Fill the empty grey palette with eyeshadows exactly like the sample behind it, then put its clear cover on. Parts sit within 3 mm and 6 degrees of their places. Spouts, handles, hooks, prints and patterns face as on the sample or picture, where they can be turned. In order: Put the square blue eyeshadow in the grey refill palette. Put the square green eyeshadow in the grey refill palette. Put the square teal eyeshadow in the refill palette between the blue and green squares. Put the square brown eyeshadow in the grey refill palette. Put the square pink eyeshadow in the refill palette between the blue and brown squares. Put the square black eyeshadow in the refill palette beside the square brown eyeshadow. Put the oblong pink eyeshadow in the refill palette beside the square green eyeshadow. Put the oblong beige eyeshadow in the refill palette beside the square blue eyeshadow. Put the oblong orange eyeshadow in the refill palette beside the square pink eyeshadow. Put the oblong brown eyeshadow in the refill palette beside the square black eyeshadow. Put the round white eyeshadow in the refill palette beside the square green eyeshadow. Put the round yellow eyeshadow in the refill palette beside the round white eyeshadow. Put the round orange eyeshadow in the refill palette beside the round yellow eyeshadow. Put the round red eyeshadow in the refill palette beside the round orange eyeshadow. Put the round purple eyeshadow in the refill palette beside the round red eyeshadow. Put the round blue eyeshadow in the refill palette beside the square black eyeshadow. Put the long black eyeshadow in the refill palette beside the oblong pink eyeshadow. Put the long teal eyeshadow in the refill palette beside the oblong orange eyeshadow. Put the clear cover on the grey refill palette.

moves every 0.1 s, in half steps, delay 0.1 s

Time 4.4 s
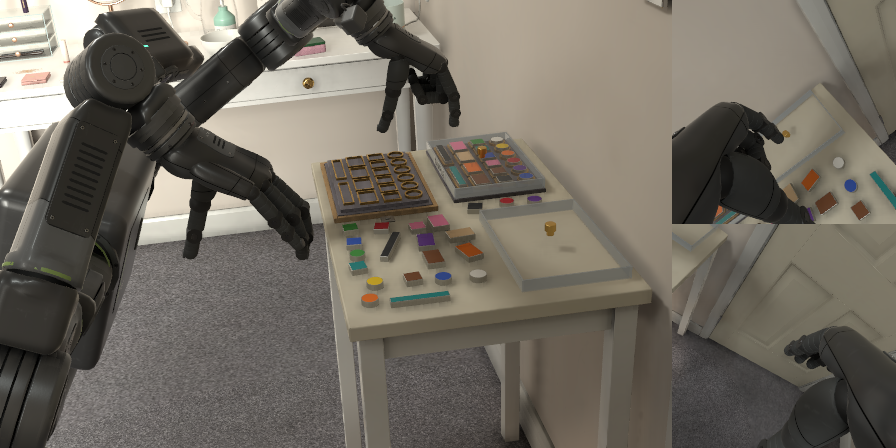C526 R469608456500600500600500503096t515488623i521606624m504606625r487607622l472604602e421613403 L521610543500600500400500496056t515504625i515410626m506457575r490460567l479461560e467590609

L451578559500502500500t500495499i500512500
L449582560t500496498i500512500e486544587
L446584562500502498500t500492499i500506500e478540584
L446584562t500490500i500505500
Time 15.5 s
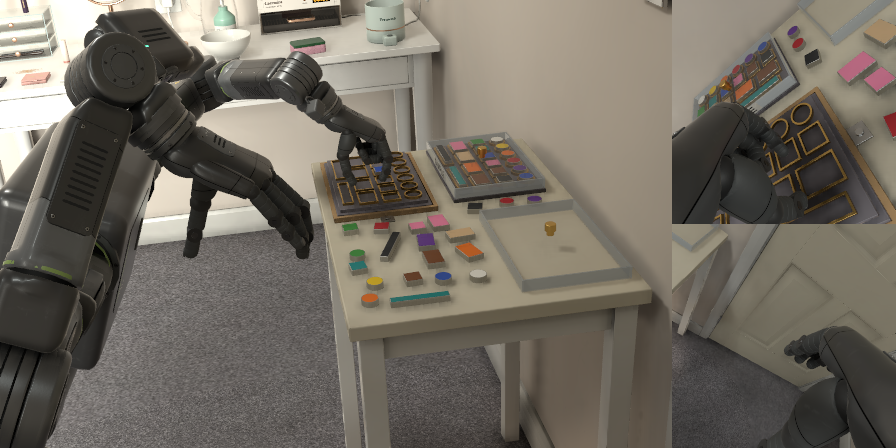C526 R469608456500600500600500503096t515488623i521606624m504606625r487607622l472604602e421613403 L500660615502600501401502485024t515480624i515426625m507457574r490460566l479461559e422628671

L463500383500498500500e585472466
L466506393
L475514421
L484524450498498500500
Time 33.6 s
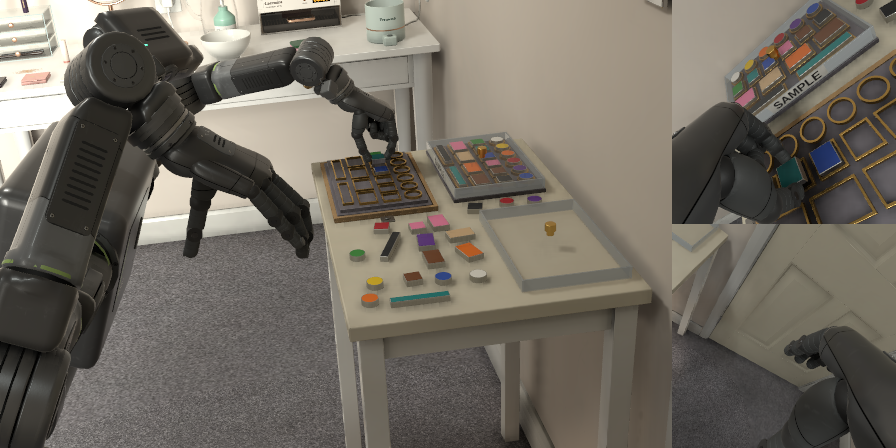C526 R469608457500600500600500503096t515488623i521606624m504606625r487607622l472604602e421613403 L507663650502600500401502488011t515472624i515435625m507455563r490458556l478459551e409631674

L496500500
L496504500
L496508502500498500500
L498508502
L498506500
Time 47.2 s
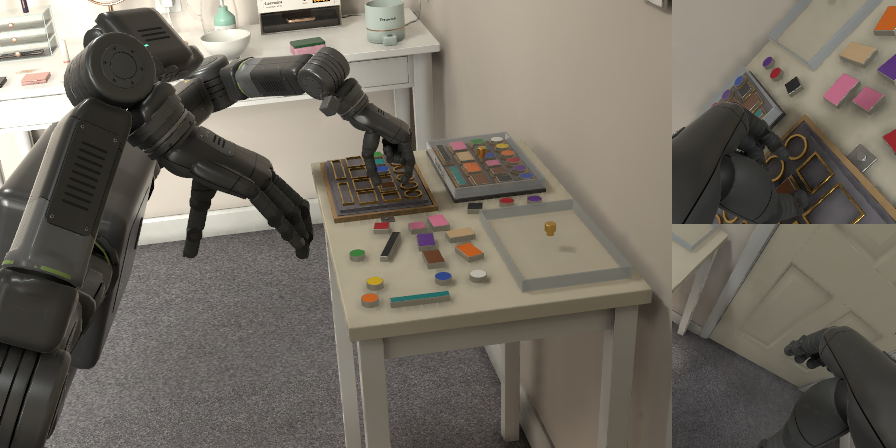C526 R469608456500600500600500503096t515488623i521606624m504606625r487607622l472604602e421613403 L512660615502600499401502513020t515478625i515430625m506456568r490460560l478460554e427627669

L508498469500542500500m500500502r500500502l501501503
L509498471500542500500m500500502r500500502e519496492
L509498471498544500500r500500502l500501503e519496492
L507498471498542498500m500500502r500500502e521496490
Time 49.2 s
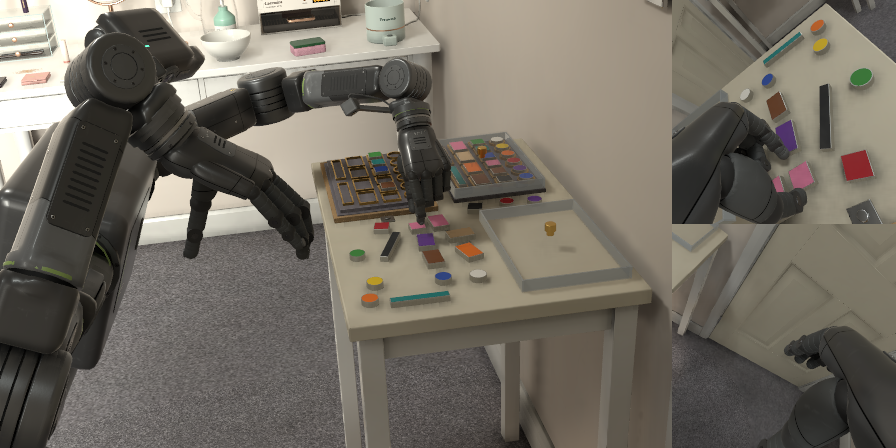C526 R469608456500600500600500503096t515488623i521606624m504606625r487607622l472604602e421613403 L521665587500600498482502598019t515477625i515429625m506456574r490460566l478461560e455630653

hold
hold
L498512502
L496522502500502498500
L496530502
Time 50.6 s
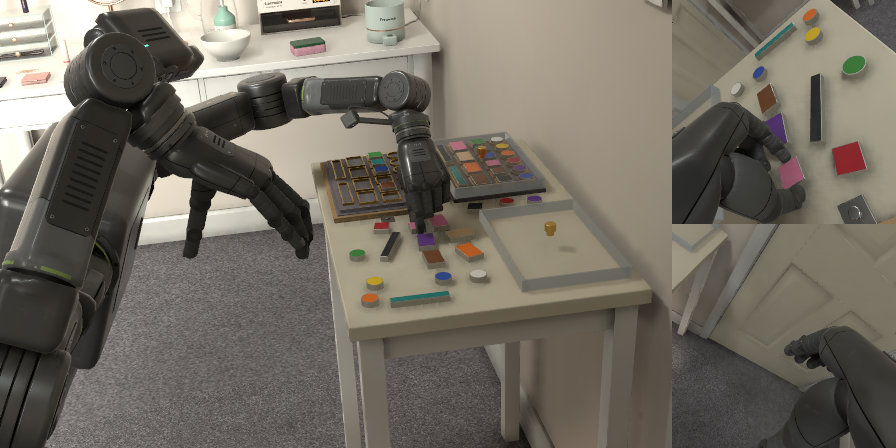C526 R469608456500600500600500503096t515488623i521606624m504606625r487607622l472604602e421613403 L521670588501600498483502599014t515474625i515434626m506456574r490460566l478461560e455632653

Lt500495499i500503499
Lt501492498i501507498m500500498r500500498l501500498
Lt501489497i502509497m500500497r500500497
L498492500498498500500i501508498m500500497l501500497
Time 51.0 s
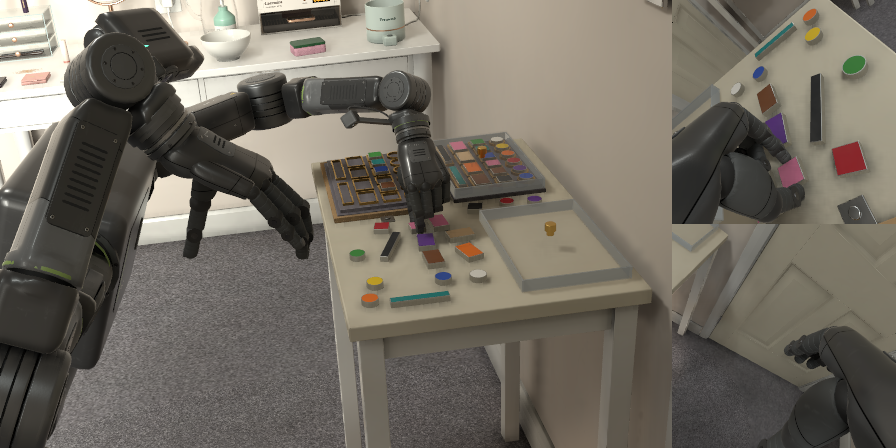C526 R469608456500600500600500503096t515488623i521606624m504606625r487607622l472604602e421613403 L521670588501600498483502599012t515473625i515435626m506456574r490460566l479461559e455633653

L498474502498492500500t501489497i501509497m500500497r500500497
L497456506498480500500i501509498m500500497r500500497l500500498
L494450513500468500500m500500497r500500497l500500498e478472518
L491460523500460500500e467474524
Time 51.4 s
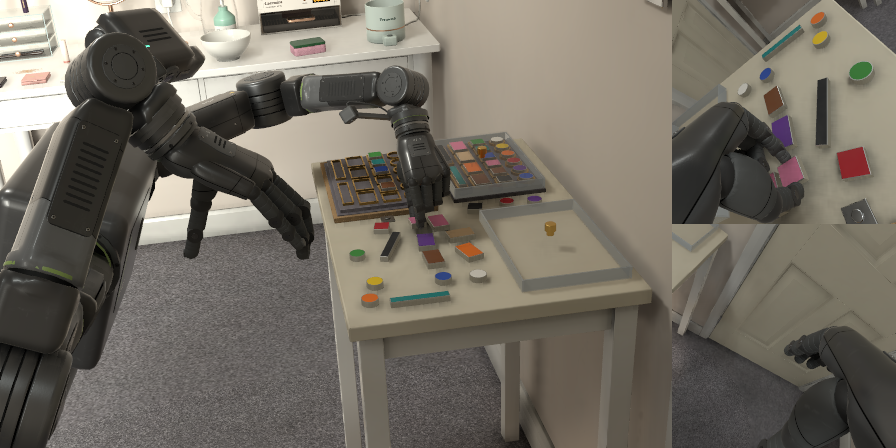C526 R469608456500600500600500503096t515488623i521606624m504606625r487607622l472604602e421613403 L521666588501600498478502597011t515471624i515435625m507456570r490460562l479461556e454631654

L488470533500456500500t500491498m500500497r500500497l500499498
L487480541500456500500
L485490543500456500500m500500497r500499497l500499498
L487496545500458500500
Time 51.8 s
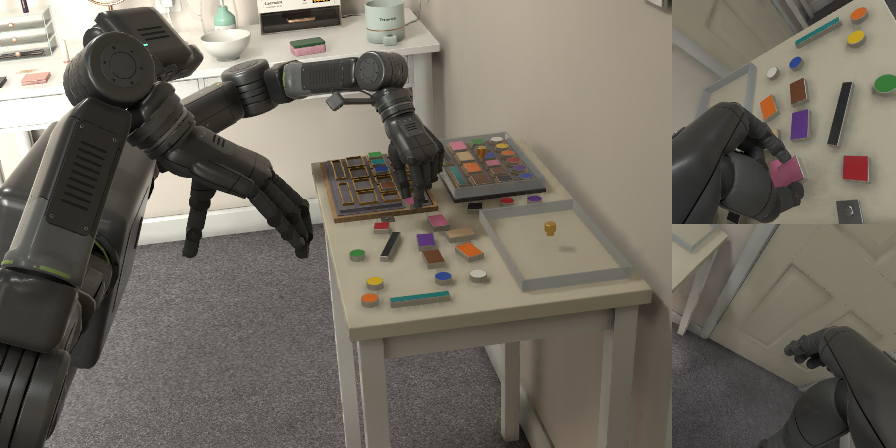C526 R469608456500600500600500503096t515488623i521606624m504606625r487607622l472604602e421613403 L519660593501600498452502588011t515471624i515435626m507456566r490460559l479460554e446627659

L487496545500458500500t501490498m500500497l500499498
L487496545500456500500i501510497m500499498r499499499
L485498543500456500500
L485498543500458500500
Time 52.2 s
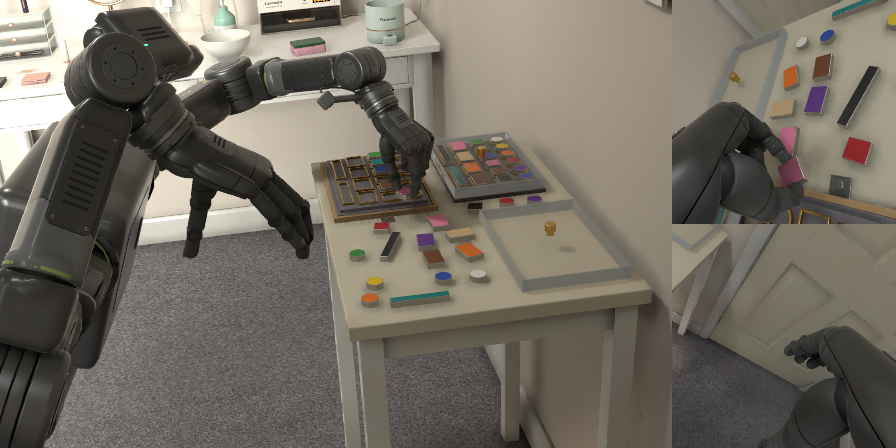C526 R469608456500600500600500503096t515488623i521606624m504606625r487607622l472604602e421613403 L517660602502600499429502570011t515471625i515435626m507456563r490459557l478459551e438627665

L485498545500458500500r500498499
L487498545500458500500
L487498545500456500500e468498512
L487498545500456500500e471496511
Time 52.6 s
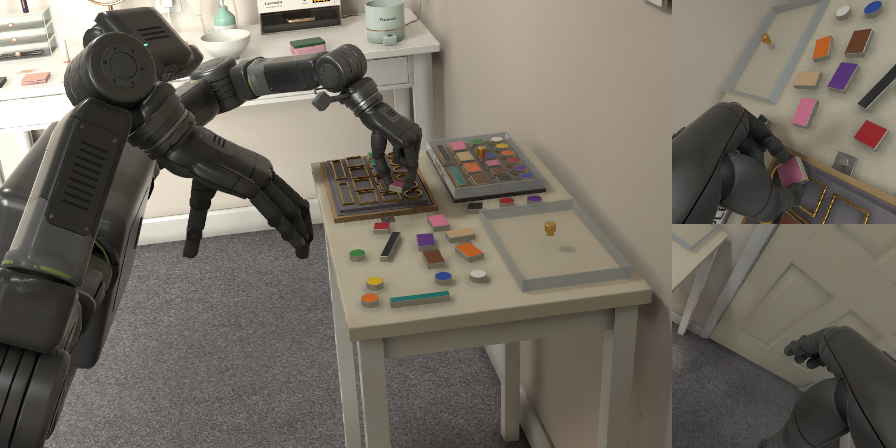C526 R469608456500600500600500503096t515488623i521606624m504606625r487607622l472604602e421613403 L514660610502600499412502548011t515472625i515435625m507455563r490457556l478458551e430627668

L485498545500456500500e473496509
L485498543500456500500
L485498543500456500500
L487498545500456500500
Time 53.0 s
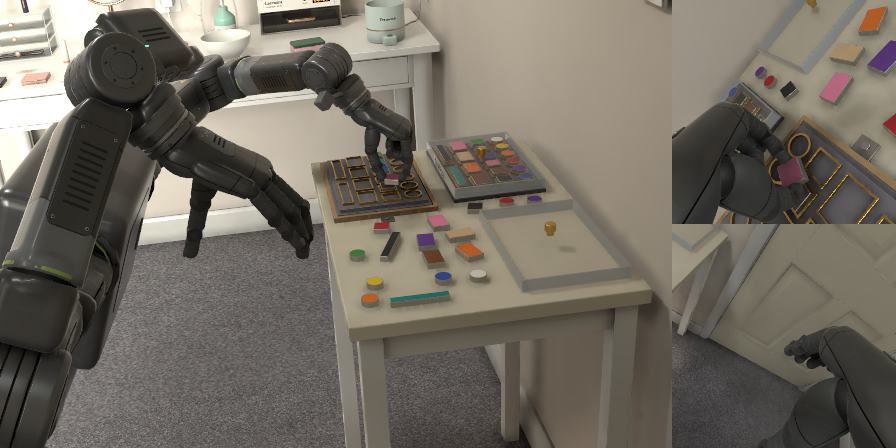C526 R469608456500600500600500503096t515488623i521606624m504606625r487607622l472604602e421613403 L512660619502600499402503520011t515472625i515435625m507455563r490457556l478458551e424627670

L487500543500458500500
L487504541500464500500
L488514537502476500500
L491516527
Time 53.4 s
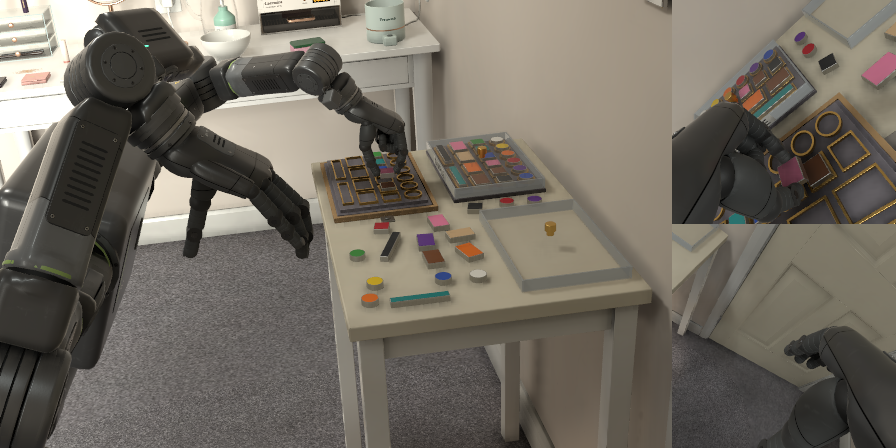C526 R469608456500600500600500503096t515488623i521606624m504606625r487607622l472604602e421613403 L510660627503600500400503492011t515472625i515435625m507455563r490457556l478458551e421628671

L494510515
L498502504500500500500
hold
hold
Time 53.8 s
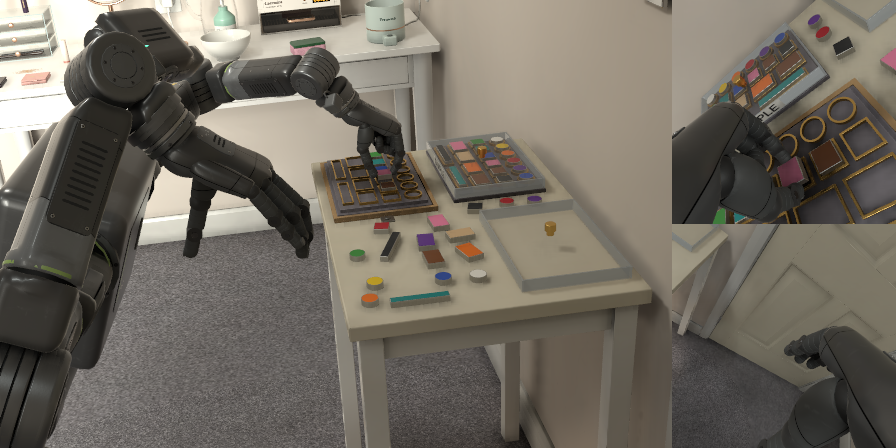C526 R469608456500600500600500503096t515488623i521606624m504606625r487607622l472604602e421613403 L509663631503600500401503487011t515472625i515435625m507455563r490457556l478458551e418629672

L498500502
L498502502500500502500
L498506502
L498508500
hold
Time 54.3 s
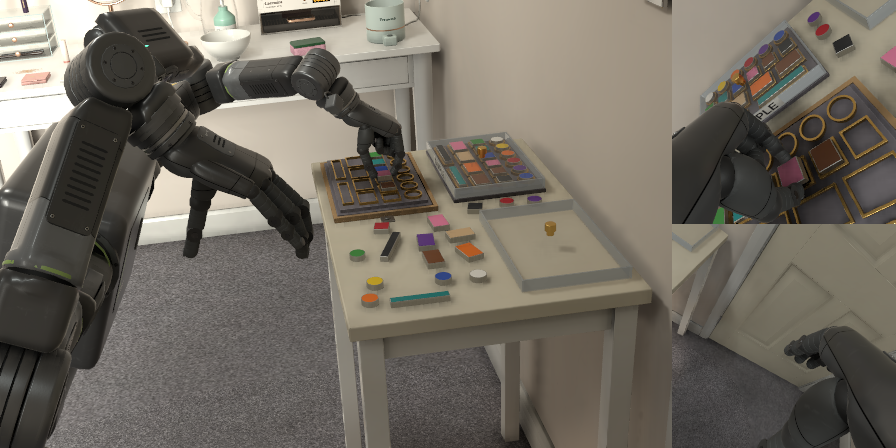C526 R469608456500600500600500503096t515488623i521606624m504606625r487607622l472604602e421613403 L509664631502600500401502487011t515472625i515435625m507455563r490457556l478458551e419629672

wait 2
Lt501492498i501507498
Lt500497500i500502500
Lt500501500i500499500
Lt500501500i500499500
Lt500502500i500499500
Lt500503500i500498500
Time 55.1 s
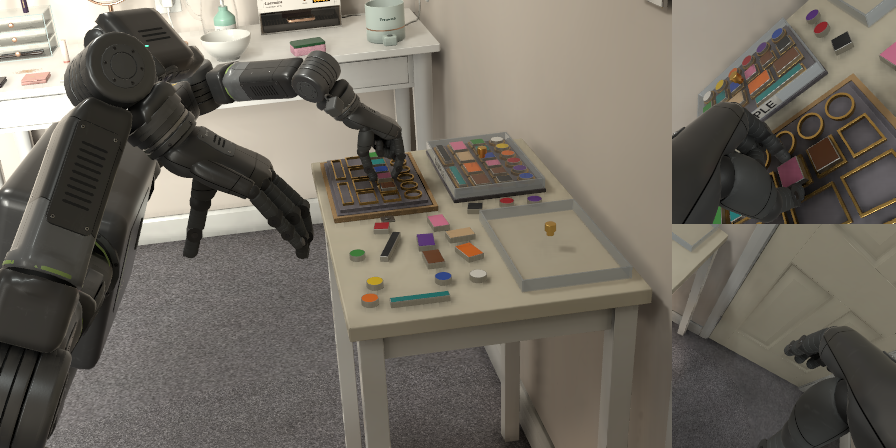C526 R469608456500600500600500503096t515488623i521606624m504606625r487607622l472604602e421613403 L509664631502600500401502487013t515472625i515433626m507455563r490457556l478458551e418629672

Lt500506500i500496500m500501502r500501501l500501501
Lm500501505r500501502l500501504
Lt500506500m500502507r500502506l500501503
Lt500506500i500497500m500501507r500501504l501501505
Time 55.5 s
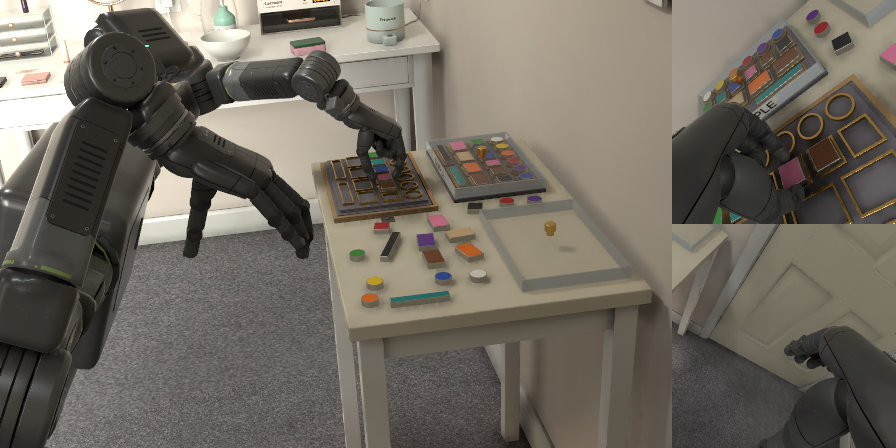C526 R469608456500600500600500503096t515488623i521606624m504606625r487607622l472604602e421613403 L509664631502600500401502487015t515474624i515431625m507456565r490458557l478459552e418629672

Lt500507500m500500505l501501504
Lt501507500i500497500m499499503r500502503l501501504
Li500497500m499500502r500502503
Lt501507501m500500502r500501503
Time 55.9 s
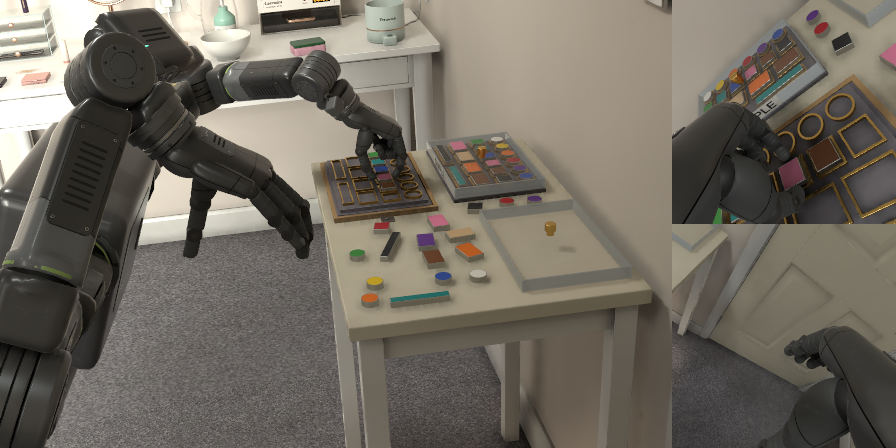C526 R469608456500600500600500503096t515488623i521606624m504606625r487607622l472604602e421613403 L509664631502600500401502487016t515475623i515430625m507457572r490460562l479461558e418629672

Lt500504501i499499500r500499503l500500501
Lt500496500i500504500r500499501
Lt500489499i501508499m500500497r500499498l500500498
Li501509499r500500497l501500497
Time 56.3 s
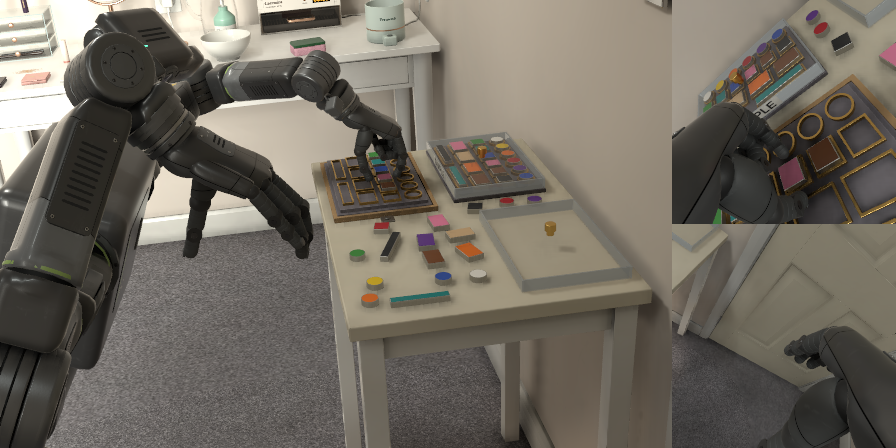C526 R469608456500600500600500503096t515488623i521606624m504606625r487607622l472604602e421613403 L509664631502600500401502487022t515479624i515429625m507457574r490460565l479461559e418629672

Lt500499500i500498500m500500499r500500499l501500500
Lm500500502r500500502l500500502
L498498500t499501500i499495500r500500502l500500502
Li499498500m500500502r500500502
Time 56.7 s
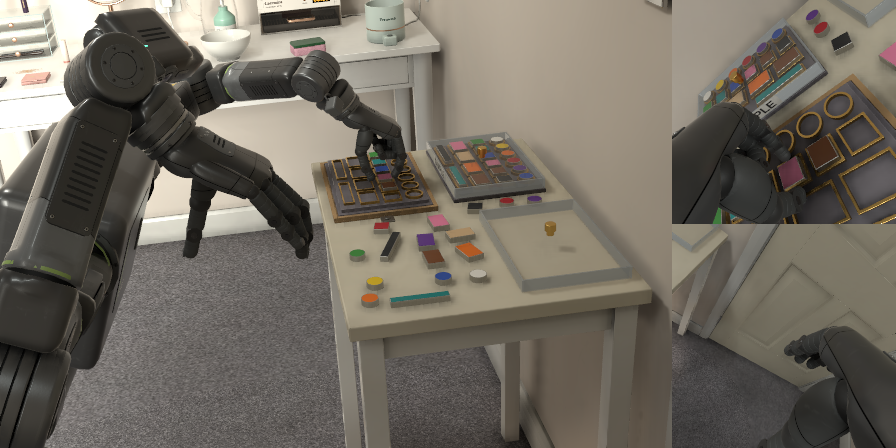C526 R469608456500600500600500503096t515488623i521606624m504606625r487607622l472604602e421613403 L508664631501600500401501487017t515476624i516431625m507457572r490460564l479461558e418629672

hold
Lt500501500i500501500
hold
L500496500
L507484495500502500500
L520472484500504500500
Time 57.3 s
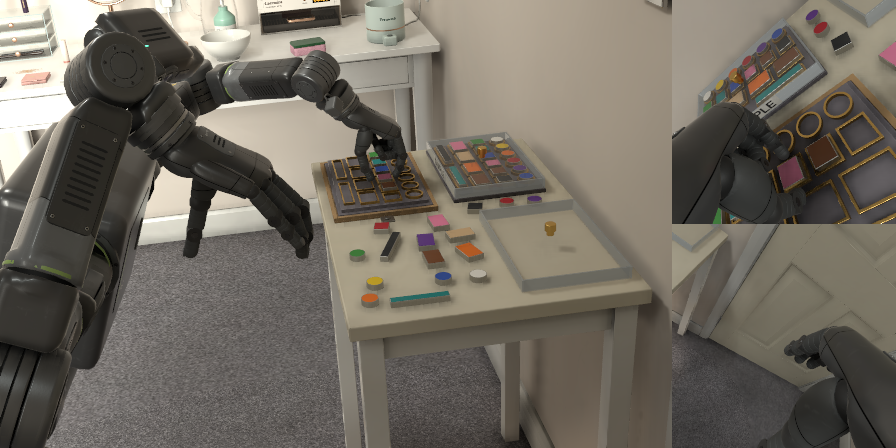C526 R469608456500600500600500503096t515488623i521606624m504606625r487607622l472604602e421613403 L508664631502600500401502487019t515477624i515429625m507457574r490460566l479461559e418629672

L546472465500510500500
L569484448500514500500
L586496436500518500500
L591498432500520498500
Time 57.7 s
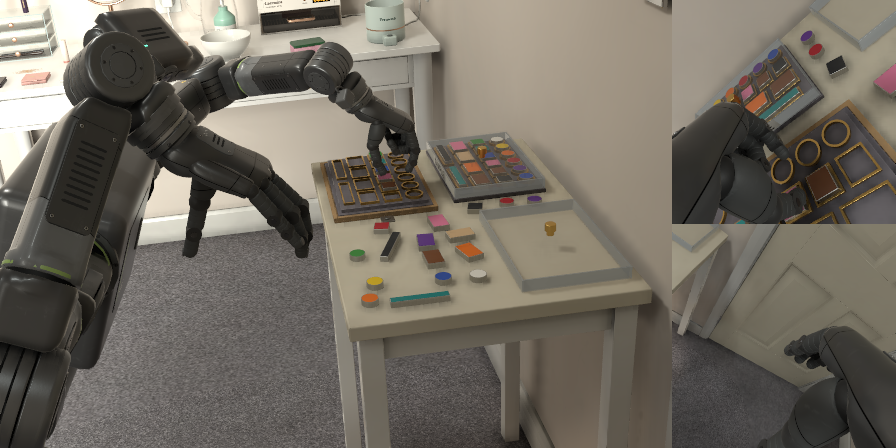C526 R469608456500600500600500503096t515488623i521606624m504606625r487607622l472604602e421613403 L516660625501600500400501493019t515477624i515429625m507457574r490460566l479461559e428627669

L591498432500520498500e590484450
L591498432500520498500
L586500434500518498500
L582506437500518498500
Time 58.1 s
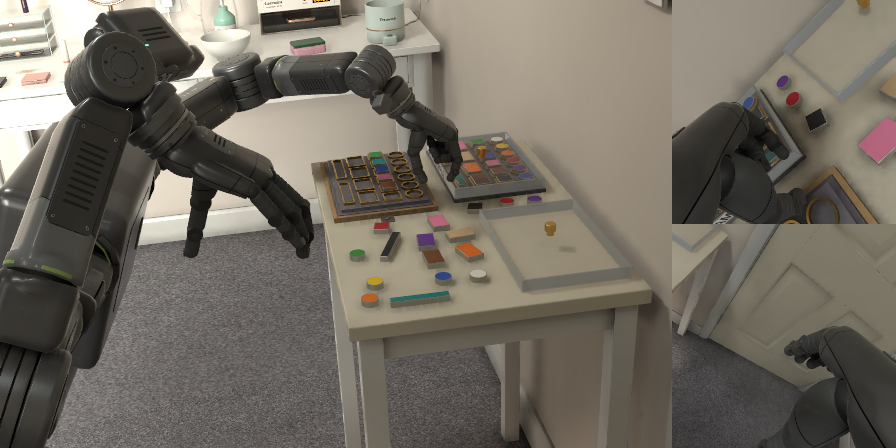C526 R469608456500600500600500504096t515488623i521606624m504606625r487607622l472604602e421613403 L534660612501600500400501506019t515477624i515429625m507457574r490460566l479461559e445624660

L562516455500512498500
L537524472
L515518490
L502508496
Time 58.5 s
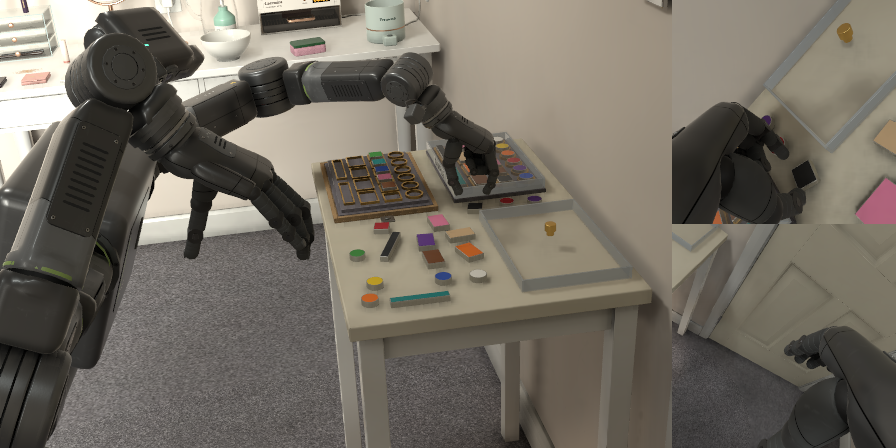C526 R469608456500600500600500503096t515488623i521606624m504606625r487607622l472604602e421613403 L547663603501600500401501515019t515477624i515429625m507457574r490460566l479461559e457625651

hold
hold
hold
hold
L498510502498502500500
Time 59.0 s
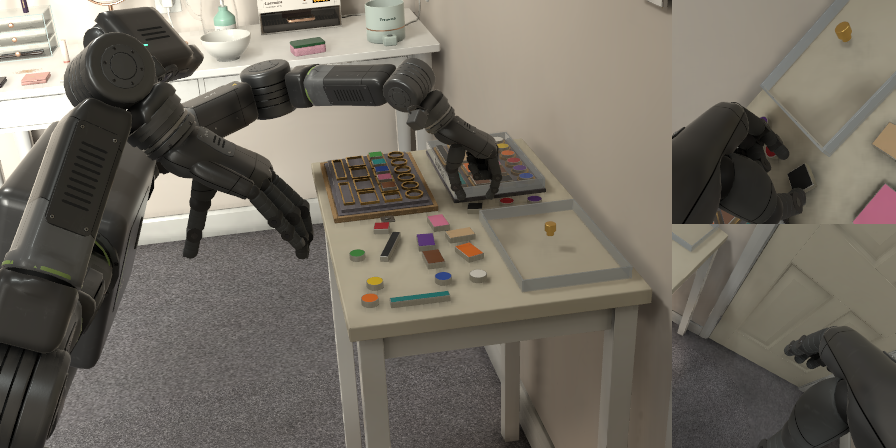C526 R469608456500600500600500503096t515488623i521606624m504606625r487607622l472604602e421613403 L548665602502600500401502515019t515477624i515429625m507457574r490460566l479461559e457626650

L498520502
L496528504
L496522502
L496514502
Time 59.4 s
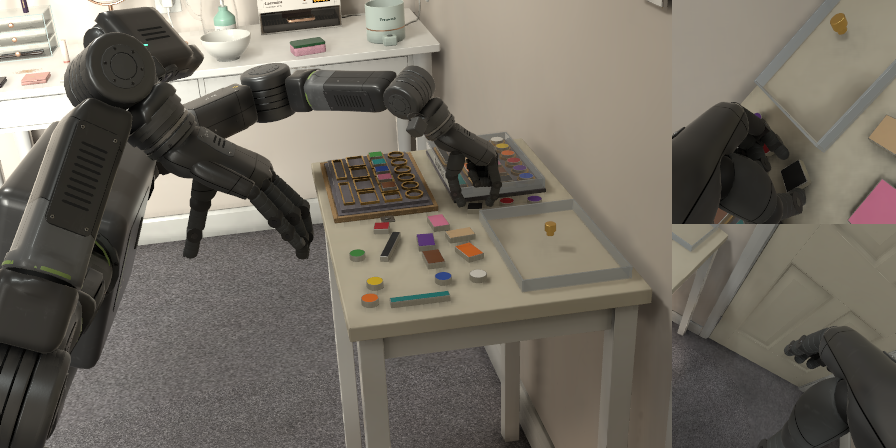C526 R469608456500600500600500503096t515488623i521606624m504606625r487607622l472604602e421613403 L547669602502600499401502515019t515477624i515429625m507457574r490460566l479461559e457628651

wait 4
Lt500499500
L500500502
hold
hold
hold
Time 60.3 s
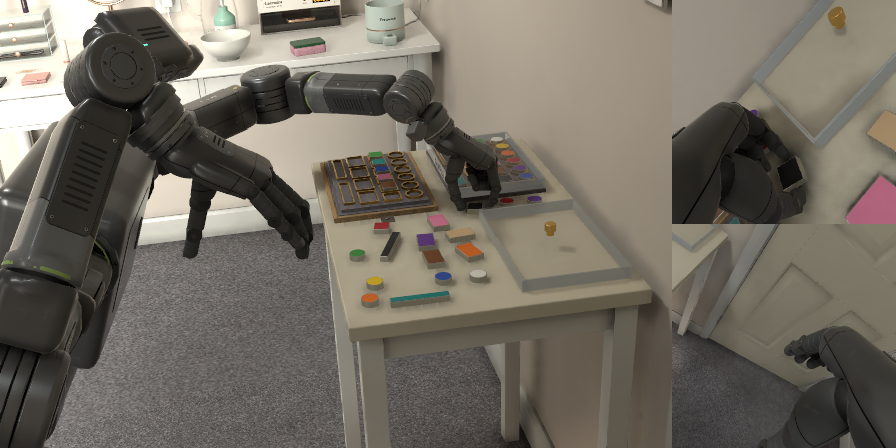C526 R469608456500600500600500503096t515488623i521606624m504606625r487607622l472604602e421613403 L547670603502600499401502515019t515477624i515429625m507457574r490460566l479461559e457629651

Lt500496500i500503500
hold
L498500502500502498500t500495500i500504500
Lt500495500i500504500
hold
Lt500495500i500504500
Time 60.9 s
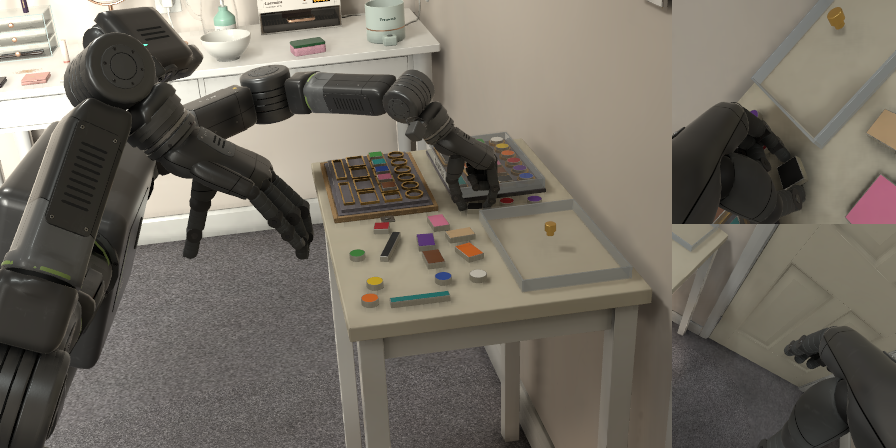C526 R469608456500600500600500503096t515488623i521606624m504606625r487607622l472604602e421613403 L547670603502600499401502516014t515474624i515433625m507457574r490460566l479461559e457629651

Lt500498500i500501500
Lt500494499i500504499m500500499r500500499l500500499
Lt500491497i501508498m500500497r500500497l500500497
Ll501500497
L496490502500498500500t500490498i501508498m500500497r500500497e500490500
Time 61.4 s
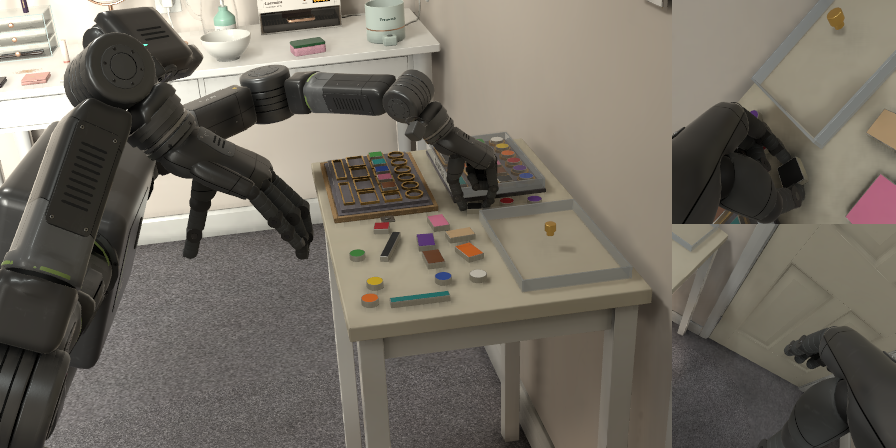C526 R469608456500600500600500503096t515488623i521606624m504606625r487607622l472604602e421613403 L547670603502600499401502516011t515472625i515435625m507457573r490460565l479461558e457629651

L492468503500496500500m500500497r500500497l501499498e498480502
L469452508500490500500t501491498m500500497l500500498
L436452517500482500500m500500497r500500497l500500498
L402466525500476500500m500500497r500500497l500500498
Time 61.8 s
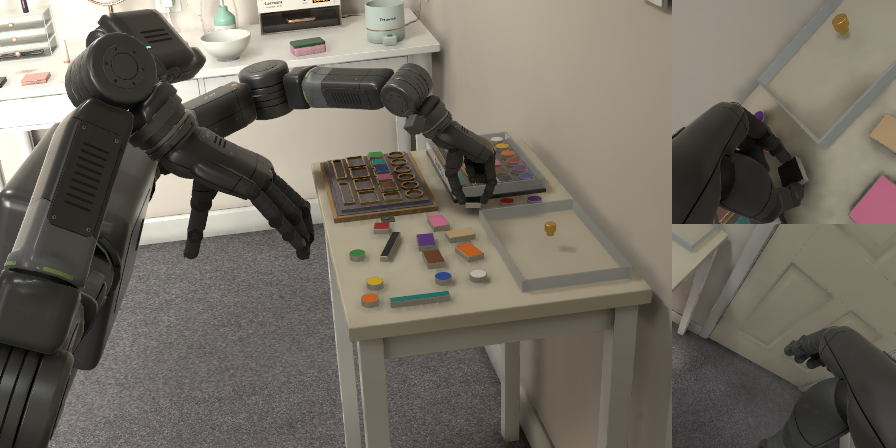C526 R469608456500600500600500503096t515488623i521606624m504606625r487607622l472604602e421613403 L546666603502600499401502513011t515472624i515435625m507457569r490460561l479460555e455626652

L390478529500474500500
L386488531500474500500m500500497r500499498l500499498e428494546
L390492529500474500500
L407500523500480502500
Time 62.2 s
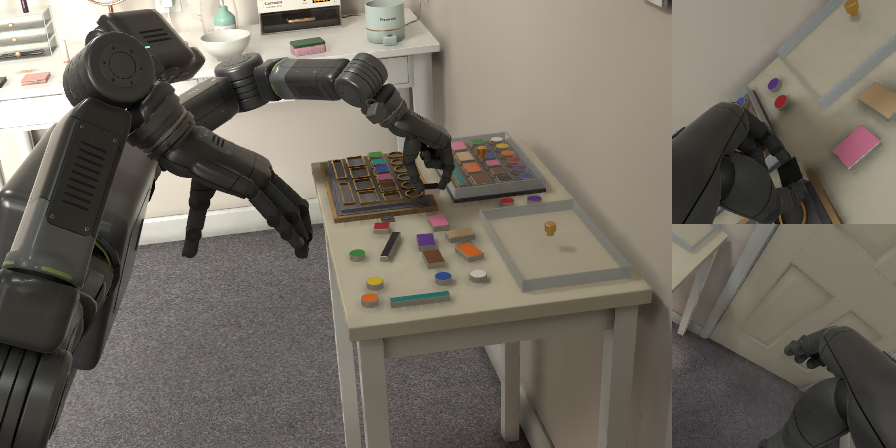C526 R469608456500600500600500503096t515488623i521606624m504606625r487607622l472604602e421613403 L526661608503600500400503497011t515472624i515435625m507457566r491460558l479460553e443625662

L432510516500488502500m500499498r499499499l500499499
L461514509
hold
Lm500499500r500499499
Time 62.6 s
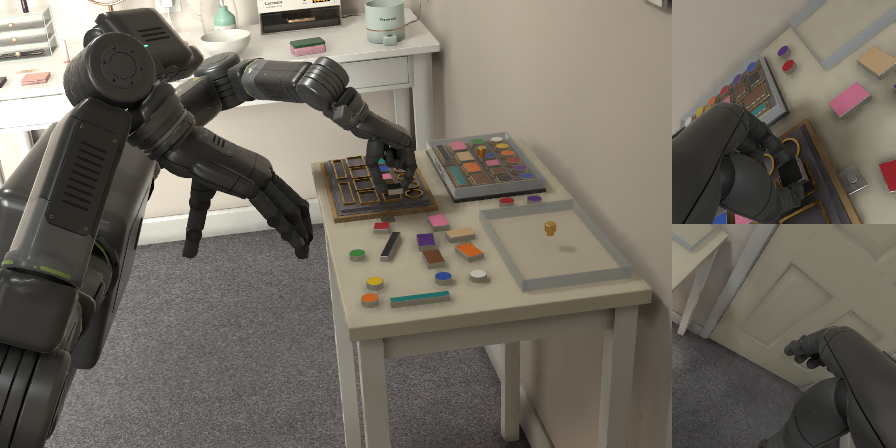C526 R469608456500600500600500503096t515488623i521606624m504606625r487607622l472604602e421613403 L512662612503600500401503487011t515472624i515435625m507456563r490459557l478459551e433626667

hold
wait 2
L498500500
L496504500502500500500
L496508500
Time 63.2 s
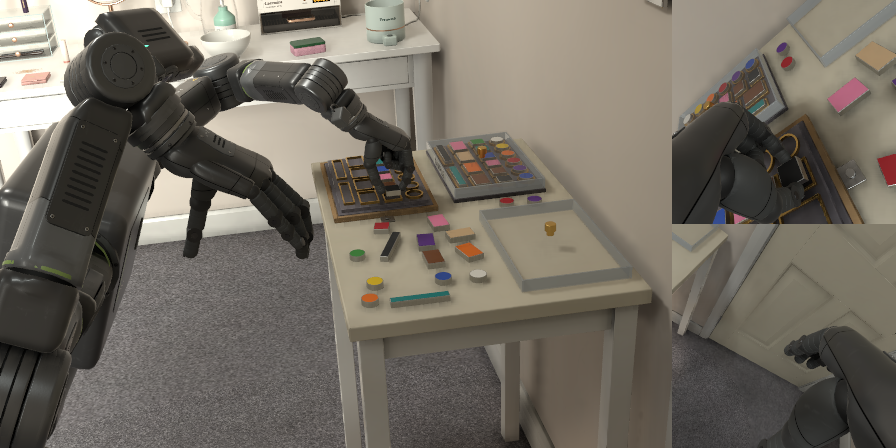C526 R469608456500600500600500503096t515488623i521606624m504606625r487607622l472604602e421613403 L512663612502600500401502487011t515471624i515435625m507455563r490458556l478459551e432626667

L498508500
hold
hold
hold
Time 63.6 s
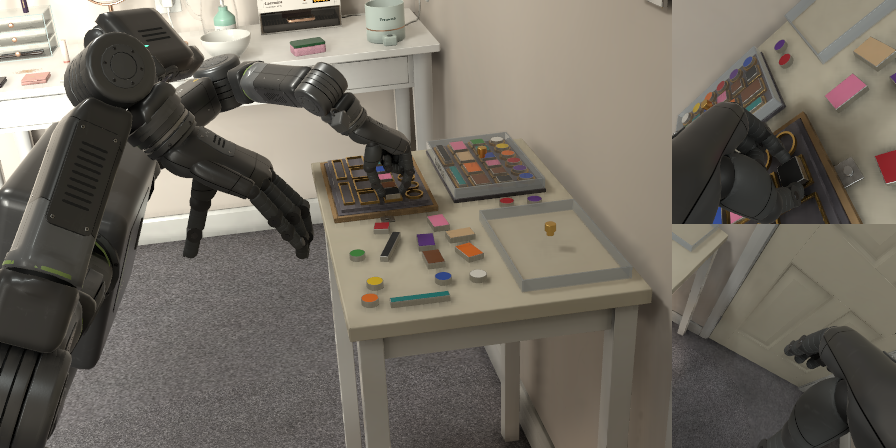C526 R469608456500600500600500503096t515488623i521606624m504606625r487607622l472604602e421613403 L511664612502600501401502487011t515471624i515435625m507455563r490458556l478459551e433626667

Lt501494499i501506499r500499500
Lt500498500i500502500
Lt500501500i500499500r500501500
Lt500501500r500501500
Lt500502500i500498500
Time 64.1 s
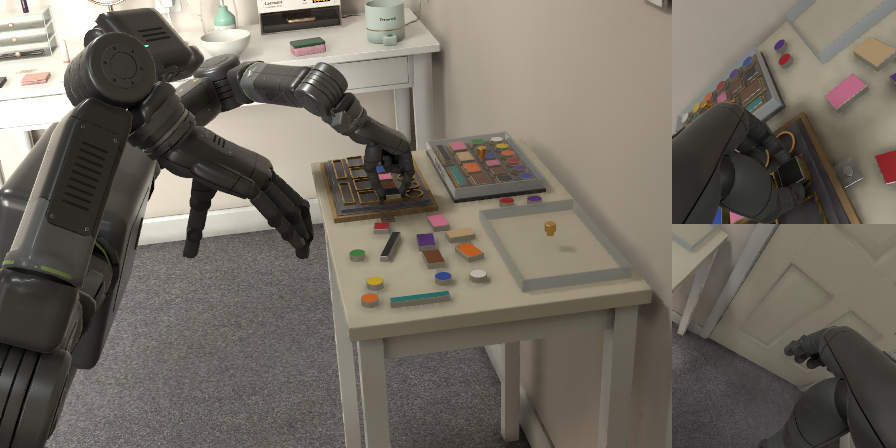C526 R469608456500600500600500503096t515488623i521606624m504606625r487607622l472604602e421613403 L512664612502600501401502487013t515472625i515434626m507455563r490458556l478459551e433626667

Lt500502500i500498500
Lt500503500i500497500
Li500498500
Lt500503500
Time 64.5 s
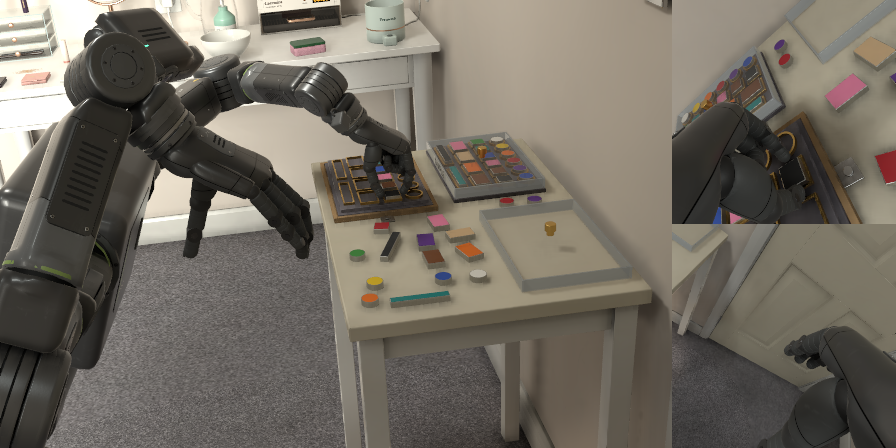C526 R469608456500600500600500503096t515488623i521606624m504606625r487607622l472604602e421613403 L512664612502600501401502487016t515474624i515432625m507455563r490458556l478459551e433626667

L498500502
Lt500503500i500498500
Lt500503500
Li500497500
Lt500504500
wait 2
L498496500i499496501
L500490498t500504501
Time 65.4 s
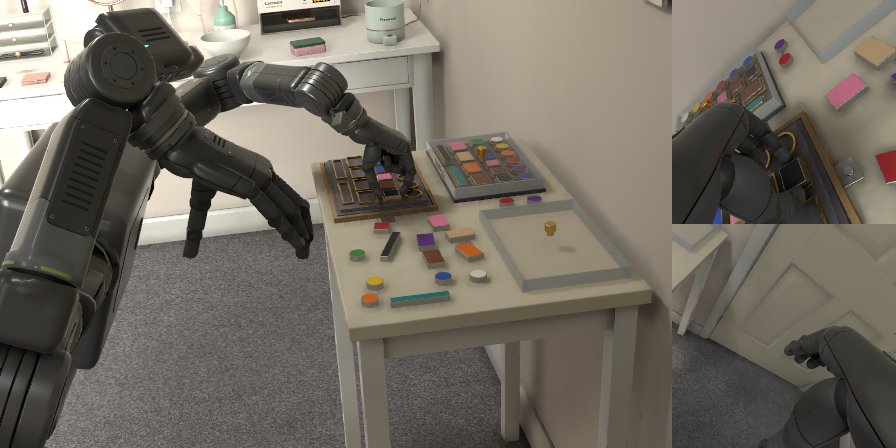C526 R469608456500600500600500503096t515488623i521606624m504606625r487607622l472604602e421613403 L511664612502600501401502487017t515476624i515432625m507455563r490458556l478459551e433626667

L508480487
L521470472500498500500t500502501i500499500m500500501r500500501l500500501
L543474445500494500500t500499500i500501500m500501505r500500503l500500503
L563486423500492500500t500498500m500500506r500501504l500501503e591476444
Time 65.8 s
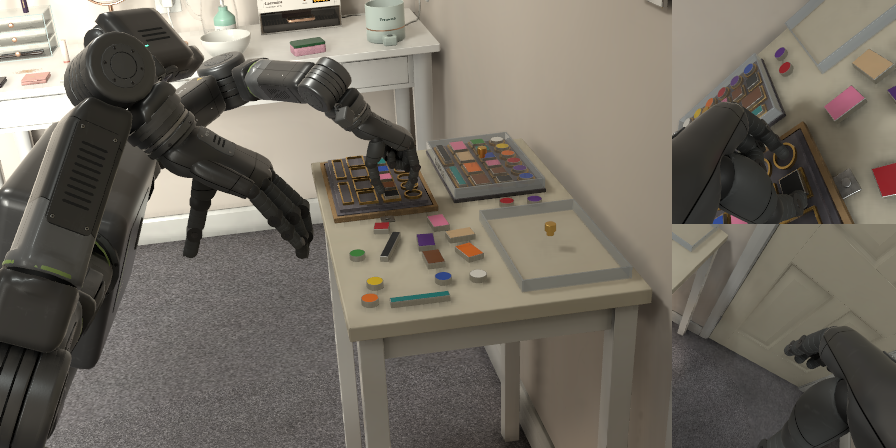C526 R469608457500600500600500503096t515488623i521606624m504606625r487607622l472604602e421613403 L514661609502600501401502487022t515479625i515429625m507455564r490458557l478459552e436625665

L573502406500492500500t500498500m499500506r500501507l501502505e603478428
L571508412500492498500m499500502r500501505l500501503e591484426
L550518433498494498500m500500502r500500504l500500503
L531524459498496498500m500500502r500500502l500500502
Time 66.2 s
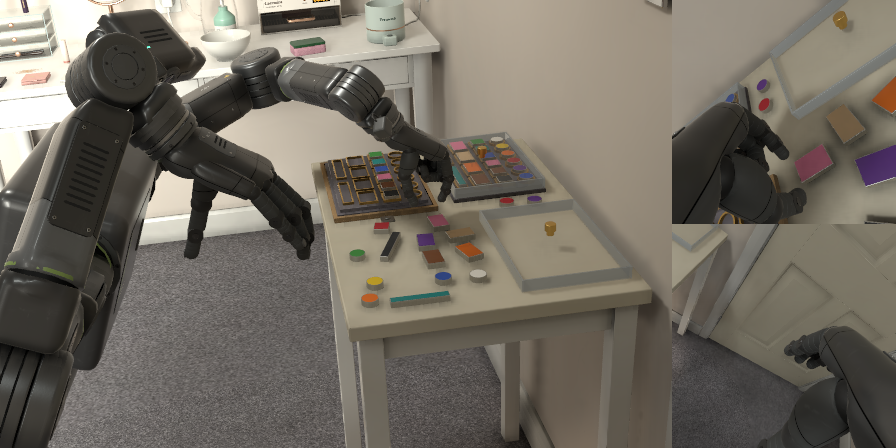C526 R469608456500600500600500503096t515488623i521606624m504606625r487607622l472604602e421613403 L528662592501600501402502481020t515477625i515429626m506456570r490460564l478460557e454621653

L512520483r500500502
L504508496m500500502
Lm500500502l501500501
hold
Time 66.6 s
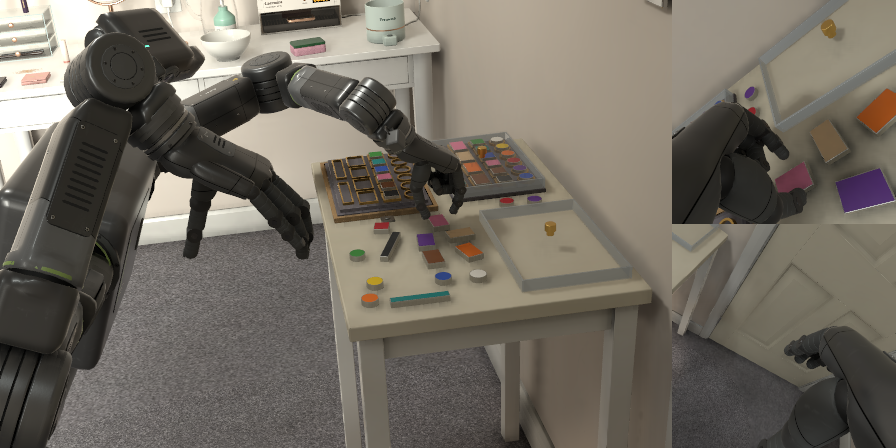C526 R469608456500600500600500503096t515488623i521606624m504606625r487607622l472604602e421613403 L531665588502600500402502480020t515477625i515429626m506456572r490460566l478460559e459622648

Lm500500502
L498504502
L498516500l500501501
L496524500m500500501
L496526502
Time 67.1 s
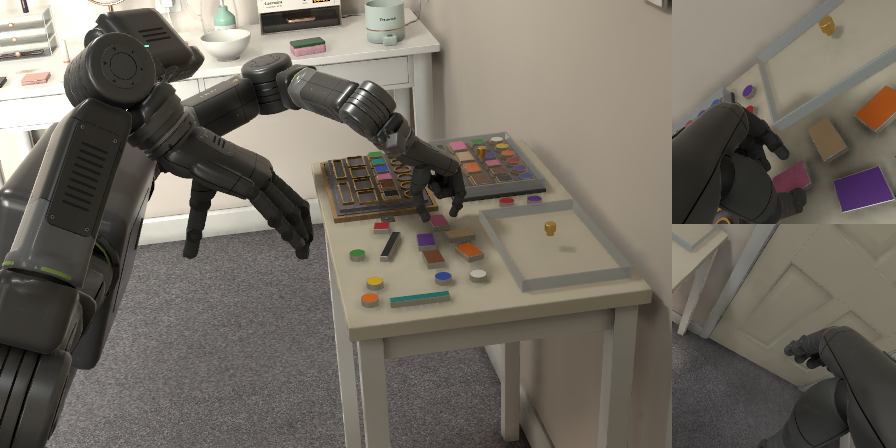C526 R469608456500600500600500503096t515488623i521606624m504606625r487607622l472604602e421613403 L530667588502600500402502480019t515477625i515429626m507456574r490460566l479461560e459623648

L498518502
hold
hold
hold
Lt500496500i500504500
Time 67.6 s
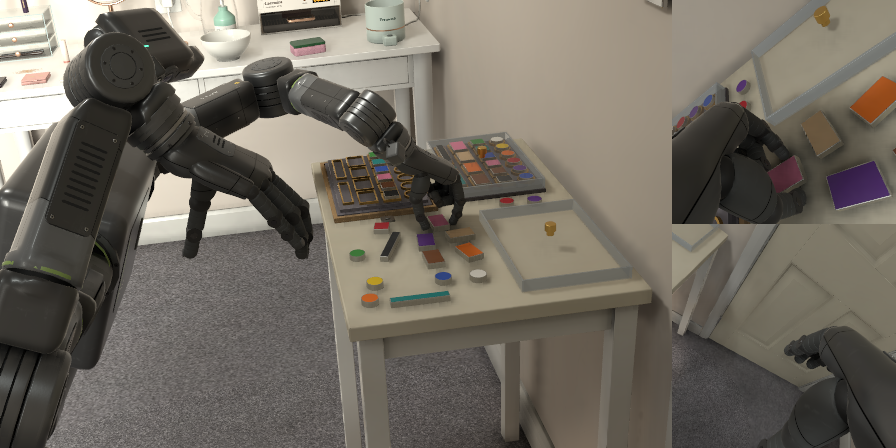C526 R469608456500600500600500503096t515488623i521606624m504606625r487607622l472604602e421613403 L530670588502600500402502480020t515477625i515429626m507456574r490460566l479461560e459625649

Lt500494500i500506500
Li500506500
Lt501494500i501507500
Lt501496499i501504499
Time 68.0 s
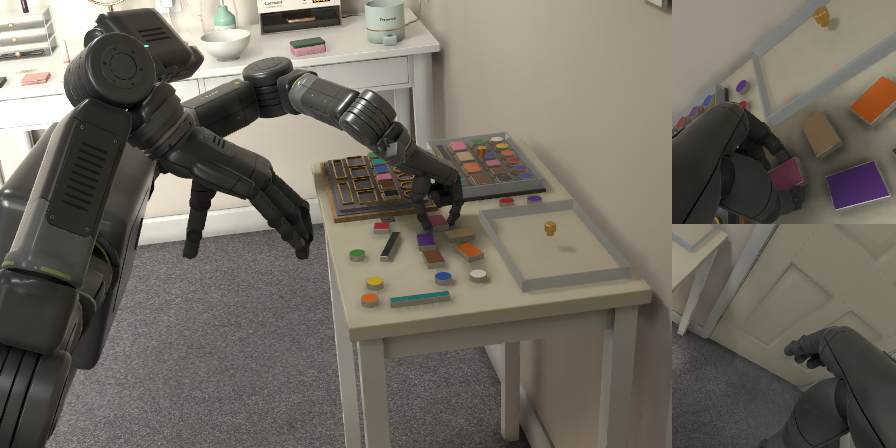C526 R469608456500600500600500503096t515488623i521606624m504606625r487607622l472604602e421613403 L530670588502600500402502480015t515475625i515434626m507456574r490460566l479461560e459625649

Lt501492498i501507498m500500498r500500498l500499498
L498496502t501489497i501509497m500500497r500500497l501500497
L498476504l501500497
L492454513500502498500i501509498m500500497r500500497l501500497
